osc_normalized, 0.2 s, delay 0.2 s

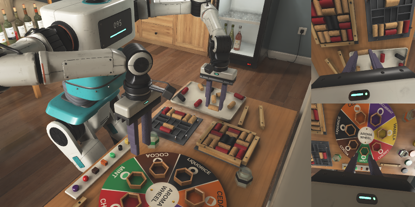R 400 -300 167, 0 0 -100, -17 -99 0, 40. L 495 136 69, 0 0 -100, -100 6 0, 44. Base. Camera 688 -773 668, -38 75 -55, 89 45 -1

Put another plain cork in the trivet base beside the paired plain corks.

[0.000, 0.000, 0.000, 0.000, 0.000, 0.000, 0.38, -0.167, -0.219, -0.030, -0.008, -0.007, -0.010, 0.42, 0.000, 0.000, 0.000]
